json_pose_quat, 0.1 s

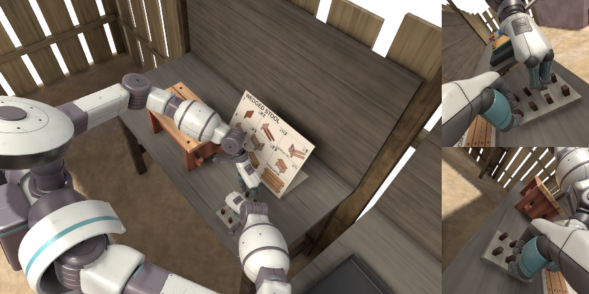R 569 -179 63, 23 0 -97, 11 99 2, 8, tips 22 38 153, 24 78 155, 9 54 93. L 660 -130 63, 0 -1 -100, -8 100 -1, 8, tips 22 -37 153, 23 -78 155, 8 -54 93. Base. Camera 123 -634 1323, 37 48 -79, 79 -62 0
{"right": {"position": [0.569, -0.179, 0.063], "rotation": [0.114, 0.056, 0.992, 0.005], "gripper": 0.008, "thumb": [0.022, 0.038, 0.153], "index": [0.024, 0.078, 0.155], "middle": [0.009, 0.054, 0.093]}, "left": {"position": [0.660, -0.130, 0.063], "rotation": [0.000, 0.039, -0.999, 0.004], "gripper": 0.008, "thumb": [0.022, -0.037, 0.153], "index": [0.023, -0.078, 0.155], "middle": [0.008, -0.054, 0.093]}, "base": [0.000, 0.000, 0.000]}

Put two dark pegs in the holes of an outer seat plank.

{"right": {"position": [0.569, -0.178, 0.057], "rotation": [0.114, 0.055, 0.992, 0.006], "gripper": 0.009, "index": [0.023, 0.079, 0.155], "middle": [0.008, 0.054, 0.094]}, "left": {"position": [0.660, -0.130, 0.057], "rotation": [0.000, 0.040, -0.999, 0.003], "index": [0.023, -0.079, 0.155]}}
